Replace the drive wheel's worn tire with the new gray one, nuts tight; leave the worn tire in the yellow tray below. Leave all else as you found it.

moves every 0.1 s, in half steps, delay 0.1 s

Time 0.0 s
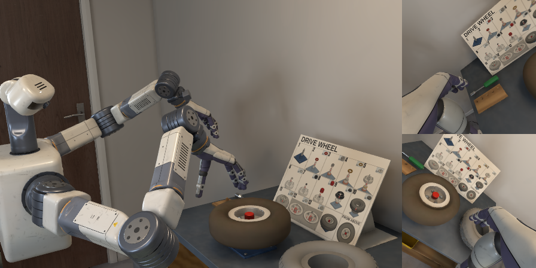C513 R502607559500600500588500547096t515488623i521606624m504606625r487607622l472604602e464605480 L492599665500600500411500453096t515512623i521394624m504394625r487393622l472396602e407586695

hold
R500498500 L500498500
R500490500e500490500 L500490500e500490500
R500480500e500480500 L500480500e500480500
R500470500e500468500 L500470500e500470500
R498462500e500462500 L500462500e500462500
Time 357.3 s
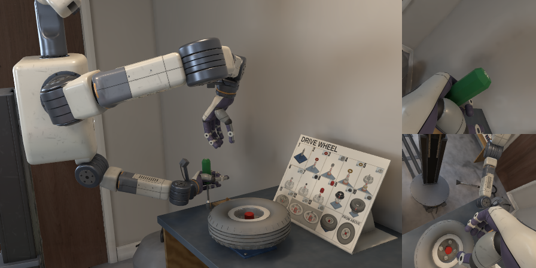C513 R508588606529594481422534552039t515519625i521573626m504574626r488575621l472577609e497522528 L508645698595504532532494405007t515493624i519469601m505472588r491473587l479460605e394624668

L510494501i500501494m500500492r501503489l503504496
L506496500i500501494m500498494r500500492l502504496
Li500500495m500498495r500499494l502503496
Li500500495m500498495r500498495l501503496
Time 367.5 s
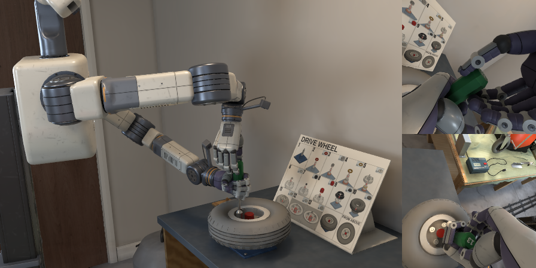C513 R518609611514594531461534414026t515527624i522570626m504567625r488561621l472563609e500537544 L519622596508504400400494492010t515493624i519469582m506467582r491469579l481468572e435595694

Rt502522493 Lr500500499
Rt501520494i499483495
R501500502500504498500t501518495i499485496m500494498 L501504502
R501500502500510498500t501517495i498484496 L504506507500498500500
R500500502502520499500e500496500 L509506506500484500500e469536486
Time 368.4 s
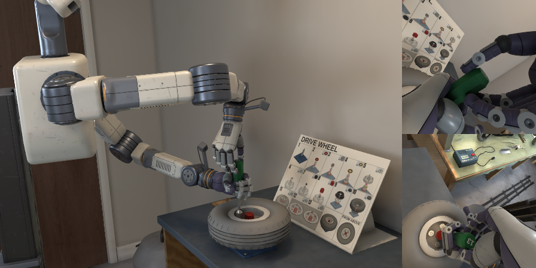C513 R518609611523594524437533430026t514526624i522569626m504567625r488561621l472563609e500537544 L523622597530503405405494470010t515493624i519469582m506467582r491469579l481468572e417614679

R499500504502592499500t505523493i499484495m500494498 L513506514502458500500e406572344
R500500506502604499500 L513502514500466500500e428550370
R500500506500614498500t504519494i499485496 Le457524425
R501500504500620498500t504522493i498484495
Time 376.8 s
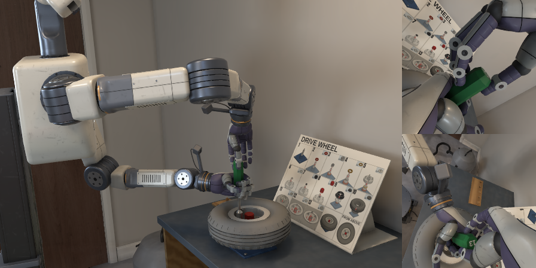C513 R518609612497594466509534594026t515527624i521568626m503569625r488562621l472564609e499531530 L526623599547504412412494453010t515493624i519469582m506467582r491469579l481468572e405624659

R505500497500614500500t502518495i500486496
R505500497498614500500t502518495i500487496e494454517
R503500497498616500500
R503500495498618500500t502518495i499489497m501494498e495464528
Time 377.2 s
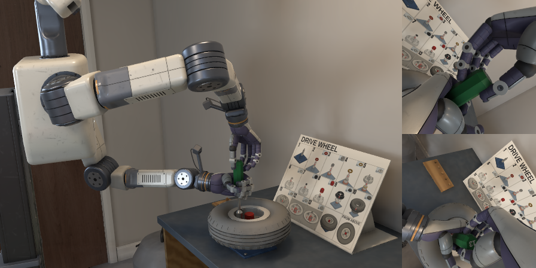C513 R518609611473594479574534558026t515527624i522567625m504568625r488562621l472564609e498523532 L526623599547504412412494453010t515493624i519469582m506467582r491469579l481468572e405624659

R501500494500620500500t501514496i499490497m501495498
R501500494500620500500t501515496e497478536
R500500494500622502500
R499500496500620502500t502519494i499488497m500494498e498488541
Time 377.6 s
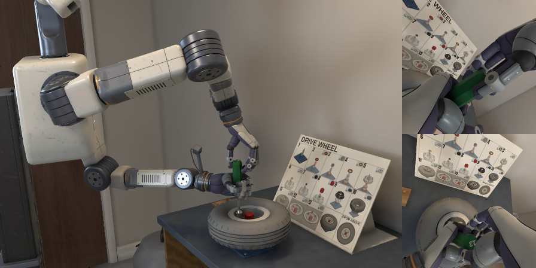C513 R519609611467594506593534485026t514527624i522567625m504569625r488562621l472564609e497518538 L526623599547504412412494453010t515493624i519469582m506467582r491469579l481468572e405624659

R497500497500622500500t503521494i499487497m500493498
R497500497500622500500
R495500497500620502500t503520494e499504535
R495500497500616502500t503521494i498485496m500492498
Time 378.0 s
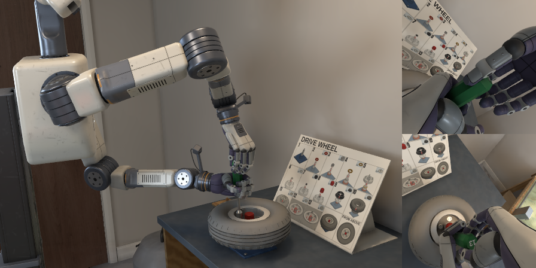C513 R518609611482594529550534421026t515527624i522567626m504569625r488562621l472564609e497518546 L526623599547504412412494452010t515493624i519469582m506467582r491469579l481468572e405624659

R496500499500582500500t503523492i498485495
R498500500500538500500t502522493
Rt502515496i499489497m501494498
Ri500489497
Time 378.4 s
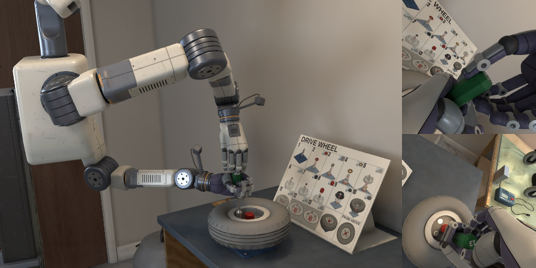C513 R518609611494594533518534408026t515527624i521567625m503568625r488562621l472564609e497519548 L526623599547504412412494452010t515493624i519469582m506467582r491469579l481468572e405624659

Rt501514496m501495498
Rt501509498i500494499m500497499
R500500500502498500500t500502500i499499500m500499500
R500500500502488500500t500499500i499502500m500502500r500502500l500502500
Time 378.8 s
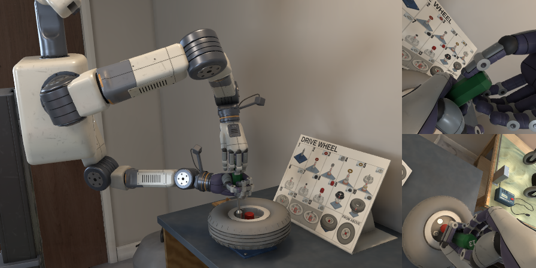C513 R518609611493594533519534408027t515526624i521568626m504569625r488562621l472564609e497519548 L526623599547504412412494452010t515493624i519469582m506467582r491469579l481468572e405624659

R502500500500466500500t500497500i499504500m500504500r500504500l500504500
R503500503500438500500t500494500i500506500m500507500r500510500l500510500e499492489
R505500503500408500500m500505500r500510500l500511500
R505500503500390500500m500501500
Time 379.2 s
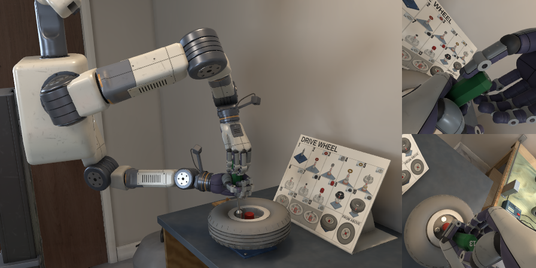C513 R519609611481594528553534423039t515521625i521574626m504575625r488571621l472574610e497518546 L526623599547504412412494453010t515493624i519469582m506467582r491469579l481468572e405624659

R503500503500384500500t500499500l501503500e501498465
R503500505500382500500i500499500r500501500
R500500506500380500500e501504465
R499500506500380500500
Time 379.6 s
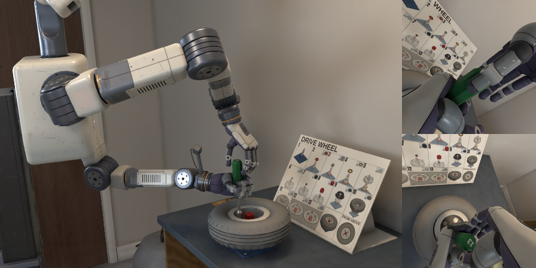C513 R518609611466594505593534486039t515519625i521574626m504574625r488574621l473577610e497519539 L526623599547504412412494453010t515493624i519469582m506467582r491469579l481468572e405624659

R499500506500380500500e501514463
R499500506500380500500
R497500503500382500500e503524474
R495502503500384500500
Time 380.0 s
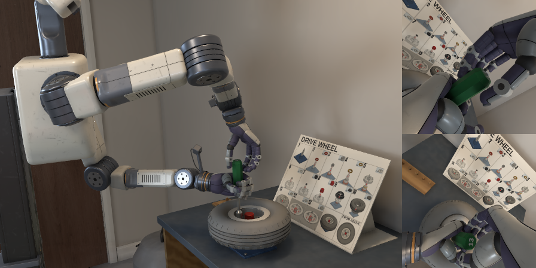C513 R518609612473594478573535559039t515519625i521573626m504574625r488574621l473577610e498523532 L526623599547504412412494452010t515493624i519469582m506467582r491469579l481468572e405624659

R495500503500386500500
R496500501500386500500e506536493
R496500501500384500500
R494500500502382500500
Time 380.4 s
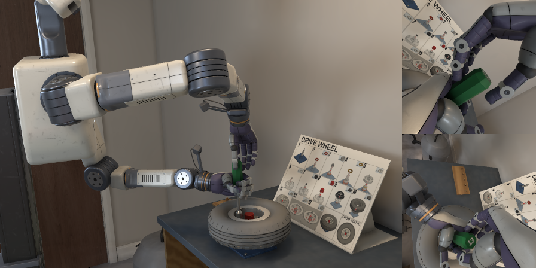C513 R518609611497594465509535593039t515519625i521573626m504574625r488574621l473577610e499530531 L526623599547504412412494452010t515493624i519469582m506467582r491469579l481468572e405624659

R492502498500378500500e506542516
R495500497500378500500e504528524
R495500497500378500500
R497500495500378500500e503520530
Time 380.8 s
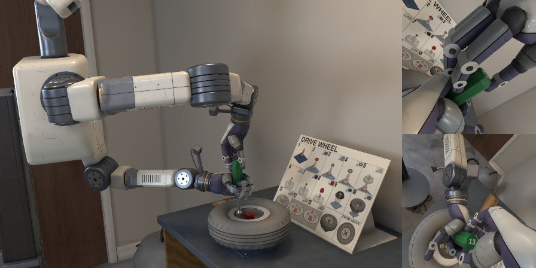C513 R518609611524594475436534569039t515519625i521573626m504574625r488574621l473577610e500537534 L526623599547504412412494453010t515493624i519469582m506467582r491469579l481468572e405624659

R497500495500380500500
R500500494500380500500e502504533
R500500494500378500500
R501500494498380500500
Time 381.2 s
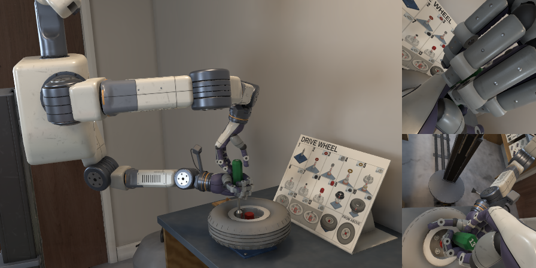C513 R518609611535594501406535499039t515519625i521573626m504574625r488574621l473577610e500539540 L526623599547504412412494452010t515493624i519469582m506467582r491469579l481468572e405623659

R501502494498380500500e500494525
R503500497500380500500
R505500495500380500500e499486510
R505500497500390502500
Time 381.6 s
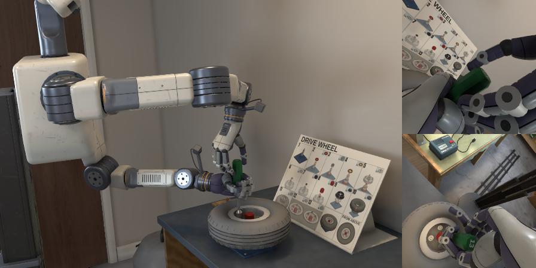C513 R518609611523594526438535429039t515519625i521573626m504574625r488574621l473577610e500538543 L526623599547504412412494453010t515493624i519469582m506467582r491469579l481468572e405623659

R504498499498432500500
R500500500498472500500
hold
hold
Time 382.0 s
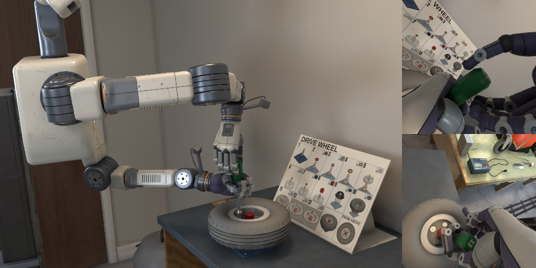C513 R518609611514594531463534414039t515519625i521573626m504574625r488574621l473577610e500537544 L526623599547504412412494452010t515493624i519469582m506467582r491469579l481468572e405624659

hold
R500500500500504500500t500506500i500493500m500495500r500495500l500496500
R500500500500512500500l500491500
R500500502500530500500t500505500i500493500m500495500r500495500
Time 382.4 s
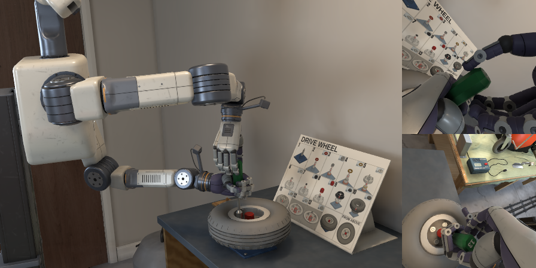C513 R518609611515594530460534415031t515523625i521569626m504570625r488570621l473572610e500537544 L526623599547504412412494452010t515493624i519469582m506467582r491469579l481468572e405624659

R498500501502550500500t500500499i500498499m500495500r500495500l500496500e500504498
R497500503502578500500t502514497i500491498m500497499r500493500l500495500
R497500503500602500500t503529491i499484495m500495498e500504494
R497500505500616500500t503531489i499483494m501494497
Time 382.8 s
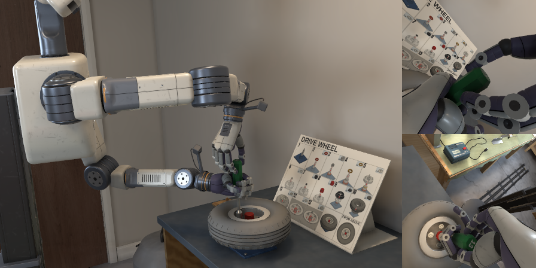C513 R518609611528594520423534445026t515527624i521566626m504568625r488563622l473565610e500538544 L526623599547504412412494453010t515493624i519469582m506467582r491469579l481468572e405623659

R499500506500620500500t503528490i499482494m501491497r500498500l500498500
R500500506500620500500t504528490i499481494m501490497e500504475 L500500500
R501500504500620498500t503524492i499482495m500490497
R503500505500618498500e498488467
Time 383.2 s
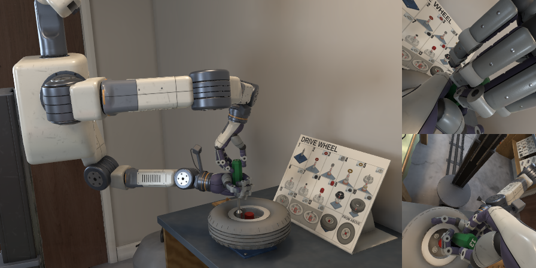C513 R518609611533594492408534520025t515528624i522567626m504569625r488561621l472563610e500539540 L526623599547504412412494453010t515493624i519469582m506467582r491469579l481468572e405623659

R503500505500620498500t503523492i499484495
R505500503500620498500t503521493i499485495m501492497e497480464
R508500502500620498500t503517495i499487496m501493498
R508500502500620498500t502515496i499488497e495466472
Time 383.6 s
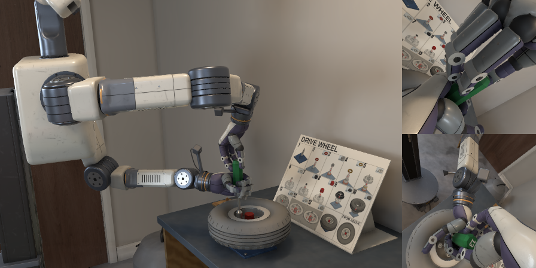C513 R518609612517594470453534581025t515527624i522567626m504569625r488561621l472563610e500536533 L525623599547504412412494453010t515493624i519469582m506467582r491469579l481468572e405623659

R506500501499620498500t502515496m500494498e494460482
R506500500498618500500
R505500497500616500500t502514496i499489497e494456499
R505500497500616500500t501510498i499491498m500496499
